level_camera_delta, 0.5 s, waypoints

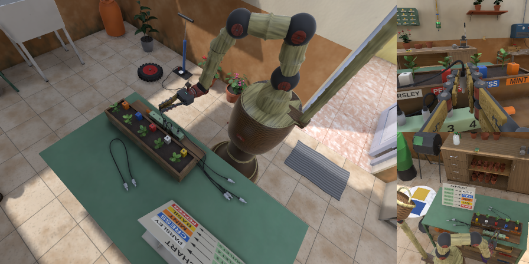R -115 775 637, -77 -1 -64, -64 -1 77, 13. Base. Camera 920, 8 84 54, 100 -9 0

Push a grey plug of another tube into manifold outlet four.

R485546508500502499487
